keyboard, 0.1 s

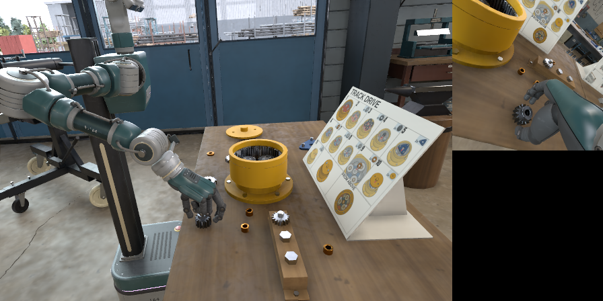R -84 424 568, -1 100 1, 98 1 -18, 53, tips 15 13 124, 23 81 125, 6 81 125, -10 40 66, -21 39 59. Base. Camera 453, -2 40 92, 100 6 0

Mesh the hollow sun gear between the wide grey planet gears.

> f1 z2
